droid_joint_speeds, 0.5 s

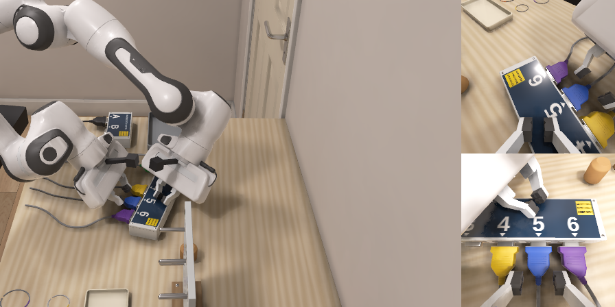R joints 86 47 -50 125 -4 0 -114, 595 -15 45, 63 -10 -77, -15 -99 0, 36. L joints 11 64 18 57 27 77 63, 697 -24 53, -44 -55 -71, -78 62 0, 13. Camera 865 -1100 992, -1 81 -59, 100 6 7

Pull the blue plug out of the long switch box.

[-0.15, 0.10, 0.10, -0.11, -0.01, -0.04, 0.01, 0.55, 0.01, 0.05, 0.00, -0.05, -0.01, 0.01, 0.00, 0.83]
